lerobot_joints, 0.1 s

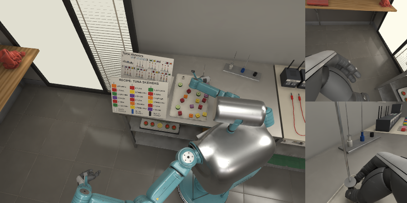R joints 54 9 -47 54 -15 -99 157, 630 -301 49, 62 -30 -72, -43 -90 0, 4, tips 15 32 124, 16 58 126, 6 43 74. L joints 110 115 -68 70 102 -96 36, 218 684 340, 37 -64 -67, -52 -74 42, 36, tips 15 -21 125, 21 -72 126, 4 -72 125. Torso joints 353. Base. Camera -176 470 1433, 49 -19 -85, -45 -89 -6
{"right_j1.pos": 54.5, "right_j2.pos": 9.0, "right_j3.pos": -47.4, "right_j4.pos": 53.9, "right_j5.pos": -14.8, "right_j6.pos": -99.5, "right_j7.pos": 156.6, "right_grip.pos": 4, "right_thumb_x.pos": 15.1, "right_thumb_y.pos": 32.2, "right_thumb_z.pos": 124.5, "right_index_x.pos": 15.9, "right_index_y.pos": 58.0, "right_index_z.pos": 126.3, "right_middle_x.pos": 6.3, "right_middle_y.pos": 43.5, "right_middle_z.pos": 74.2, "left_j1.pos": 109.7, "left_j2.pos": 115.4, "left_j3.pos": -68.3, "left_j4.pos": 70.3, "left_j5.pos": 101.8, "left_j6.pos": -96.4, "left_j7.pos": 36.0, "left_grip.pos": 37, "left_thumb_x.pos": 14.9, "left_thumb_y.pos": -21.4, "left_thumb_z.pos": 124.5, "left_index_x.pos": 21.3, "left_index_y.pos": -72.4, "left_index_z.pos": 125.7, "left_middle_x.pos": 3.9, "left_middle_y.pos": -72.4, "left_middle_z.pos": 125.0, "t1.pos": 352.8, "forward.pos": 0.0, "left.pos": 0.0, "turn_left.pos": 0.0}

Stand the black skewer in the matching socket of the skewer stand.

{"right_j1.pos": 54.5, "right_j2.pos": 9.1, "right_j3.pos": -47.4, "right_j4.pos": 54.1, "right_j5.pos": -14.8, "right_j6.pos": -99.6, "right_j7.pos": 156.5, "right_grip.pos": 0, "right_thumb_x.pos": 15.6, "right_thumb_y.pos": 39.1, "right_thumb_z.pos": 122.0, "right_index_x.pos": 17.3, "right_index_y.pos": 49.5, "right_index_z.pos": 122.7, "right_middle_x.pos": 6.3, "right_middle_y.pos": 43.5, "right_middle_z.pos": 72.2, "left_j1.pos": 109.7, "left_j2.pos": 115.4, "left_j3.pos": -68.3, "left_j4.pos": 70.3, "left_j5.pos": 101.8, "left_j6.pos": -96.4, "left_j7.pos": 36.0, "left_grip.pos": 37, "left_thumb_x.pos": 14.9, "left_thumb_y.pos": -21.5, "left_thumb_z.pos": 124.5, "left_index_x.pos": 21.2, "left_index_y.pos": -72.6, "left_index_z.pos": 125.7, "left_middle_x.pos": 4.6, "left_middle_y.pos": -72.9, "left_middle_z.pos": 125.4, "t1.pos": 352.8, "forward.pos": 0.0, "left.pos": 0.0, "turn_left.pos": 0.0}
